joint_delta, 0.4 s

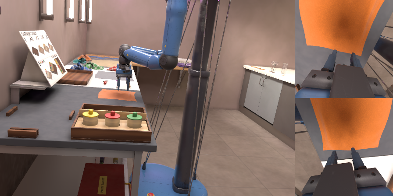R joints -11 -11 108 0 -98 -92, 359 -163 919, -2 0 -100, 97 22 -2, 46. L joints -36 -6 103 1 -98 -44, 330 27 920, -3 0 -100, -99 -17 3, 46. Torso joints 840. Base. Camera 124 1554 1286, 3 -97 -26, -99 -6 10

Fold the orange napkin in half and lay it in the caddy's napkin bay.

R495530460499522533500 L521524463490524477500 B500500500
